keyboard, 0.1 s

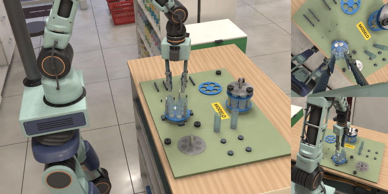R 71 676 1055, 0 100 0, 98 0 -22, 35. Base. Camera 832, -4 56 83, 100 7 0

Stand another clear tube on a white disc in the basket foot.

> d18 s12 e2 z3
